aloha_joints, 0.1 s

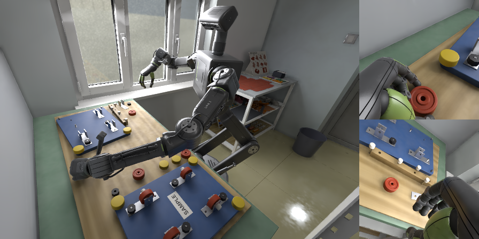R joints 56 58 -46 136 61 -87 47, 398 -179 174, -1 1 -100, 94 34 0, 27, tips 15 26 125, 21 67 125, 4 68 125, -12 68 122, -28 70 109. L joints 58 47 -59 42 122 -51 -19, 623 365 24, 0 -64 -77, -100 0 0, 32, tips 15 -14 124, 15 -79 125, 6 -44 75, -10 -40 66, -21 -39 60. Torso joints 341. Base. Camera 364 882 565, -16 -84 -52, -99 14 8
[1.004, 0.816, -1.037, 0.726, 2.135, -0.886, -0.338, 0.33, 0.015, -0.014, 0.124, 0.015, -0.079, 0.125, 0.006, -0.044, 0.075, -0.010, -0.040, 0.066, -0.021, -0.039, 0.060, 0.986, 1.019, -0.808, 2.379, 1.058, -1.514, 0.813, 0.28, 0.015, 0.026, 0.125, 0.021, 0.067, 0.125, 0.004, 0.068, 0.125, -0.012, 0.068, 0.122, -0.028, 0.070, 0.109, 0.341, 0.000, 0.000, 0.000]

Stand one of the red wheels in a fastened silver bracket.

[1.004, 0.816, -1.037, 0.726, 2.135, -0.886, -0.337, 0.14, 0.015, -0.018, 0.124, 0.015, -0.073, 0.125, 0.006, -0.044, 0.075, -0.010, -0.040, 0.066, -0.021, -0.039, 0.060, 0.986, 1.019, -0.808, 2.379, 1.058, -1.514, 0.813, 0.28, 0.015, 0.026, 0.125, 0.021, 0.067, 0.125, 0.004, 0.067, 0.125, -0.012, 0.068, 0.122, -0.028, 0.070, 0.109, 0.341, 0.000, 0.000, 0.000]
